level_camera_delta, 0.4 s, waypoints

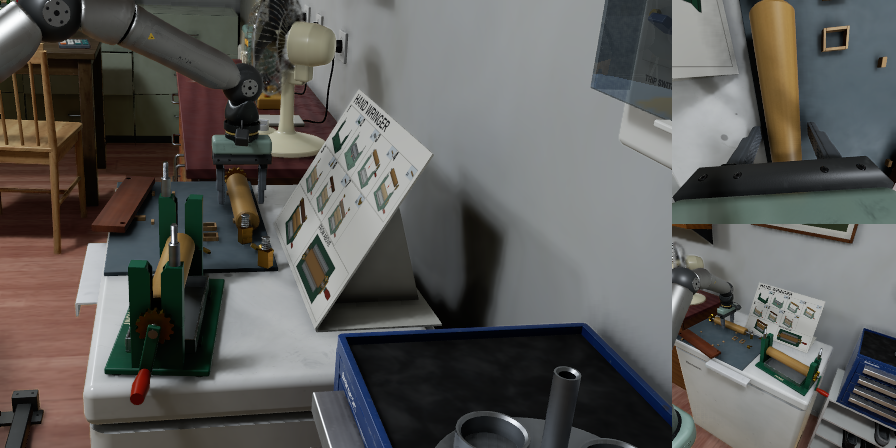R -156 532 1520, 1 100 0, -98 1 -19, 66. Base. Camera 563, 2 36 93, 100 -6 0

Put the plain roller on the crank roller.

R500505500500500500460 B500500500
